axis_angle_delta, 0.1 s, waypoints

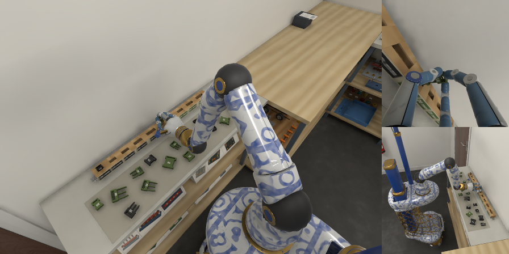R 656 -78 96, 99 -8 -15, 4 -74 67, 16, tips 0 -15 147, 3 3 144, -24 13 148. Base. Camera 101 283 793, 45 -45 -77, -73 -69 -2

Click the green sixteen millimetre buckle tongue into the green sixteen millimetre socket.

position: 0.0 0.0 -0.7; gripper: 0.0; thumb: 0.0 0.8 -0.4; index: -0.4 -0.5 -0.3; middle: 0.6 -0.6 -0.2
base: 0.0 0.0 0.0
